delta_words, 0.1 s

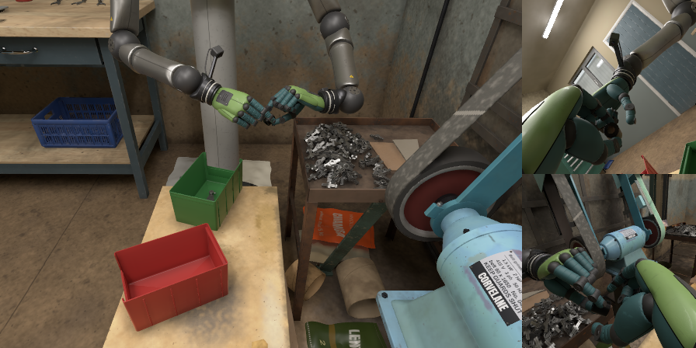R 16 390 795, 75 63 20, 46 -29 -84, 33, tips 15 12 124, 15 78 125, 6 43 74, -10 40 66, -21 39 59. L 34 393 805, -77 57 -29, 59 81 4, 9, tips 15 -30 124, 15 -62 125, 7 -45 63, -10 -42 56, -22 -42 51. Camera 746, 1 59 81, 100 -1 0

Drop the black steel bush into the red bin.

R right 3 down 2 tipaway 0 close 4t500504500i500498500m500500500r500499499l500500499 L right 0 close 9t501484495i502516495m500500500r500500500l500500500
